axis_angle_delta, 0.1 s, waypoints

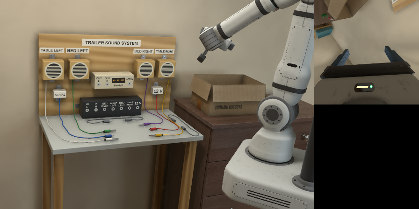R 361 -263 475, 14 -98 -11, 93 9 35, 110. Base. Camera -52 1293 686, 37 -88 -31, -91 -41 9

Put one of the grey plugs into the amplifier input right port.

position: 0.1 0.0 0.0; rotation: -0.14 0.86 -0.48 0.1
base: 4.0 0.0 0.0
